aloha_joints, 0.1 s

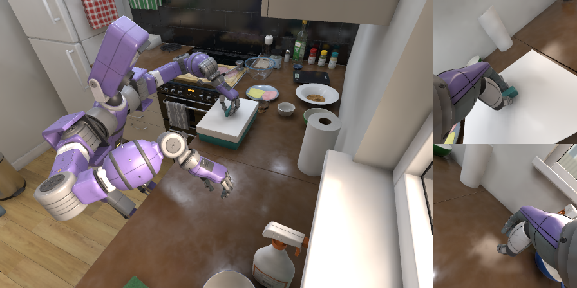R joints 141 56 -96 106 73 -68 49, 587 -211 133, 9 1 -100, 99 9 9, 28, tips 15 25 124, 21 69 125, 4 69 125, -13 69 121. L joints 117 73 -69 120 76 -74 36, 502 260 103, 2 -1 -100, -98 20 -2, 10, tips 16 -31 124, 22 -56 126, 5 -56 125, -12 -55 121. Torso joints 370. Base. Camera 752 -674 754, -25 71 -66, 96 29 -5
[2.050, 1.282, -1.212, 2.100, 1.332, -1.294, 0.635, 0.10, 0.016, -0.031, 0.124, 0.022, -0.056, 0.126, 0.005, -0.056, 0.125, -0.012, -0.055, 0.121, 2.454, 0.985, -1.677, 1.855, 1.266, -1.180, 0.861, 0.29, 0.015, 0.025, 0.124, 0.021, 0.069, 0.125, 0.004, 0.069, 0.125, -0.013, 0.069, 0.121, 0.370, 0.000, 0.000, 0.000]

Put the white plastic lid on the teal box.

[2.046, 1.290, -1.210, 2.104, 1.331, -1.281, 0.624, 0.00, 0.019, -0.066, 0.108, 0.019, -0.034, 0.116, 0.005, -0.047, 0.120, -0.012, -0.051, 0.119, 2.454, 0.985, -1.678, 1.856, 1.266, -1.181, 0.862, 0.30, 0.015, 0.025, 0.124, 0.021, 0.069, 0.125, 0.004, 0.069, 0.125, -0.013, 0.069, 0.121, 0.370, 0.000, 0.000, 0.000]
